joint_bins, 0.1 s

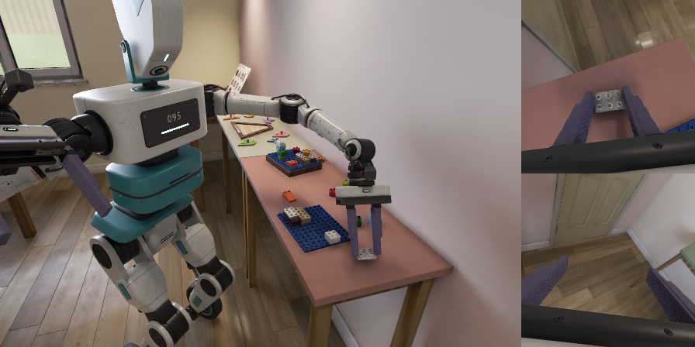R joints -18 69 78 143 -94 98 13, 358 -409 318, 82 -6 -56, 14 -94 31, 128. L joints 89 21 -101 52 -70 54 -28, 688 95 41, 30 -40 -87, -80 -59 0, 47. Torso joints 293. Base. Camera 775 -547 554, -48 76 -44, 85 53 0

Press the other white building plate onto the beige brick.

128 129 128 127 128 128 128 255 140 135 113 150 120 118 163 66 127 128 128 128
